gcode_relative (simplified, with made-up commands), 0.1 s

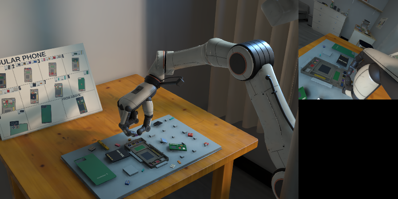R 562 278 793, -22 12 -97, -16 98 16, 0, tips 25 52 154, 26 80 157, 9 64 89, -14 60 80, -31 59 72. Camera -494 671 1511, 82 -35 -45, -39 -92 0

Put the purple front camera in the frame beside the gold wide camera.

G91 G1 X-2.2 Y-0.3 Z-6.1 A-0.4 B0.5 C0.1 S0.0
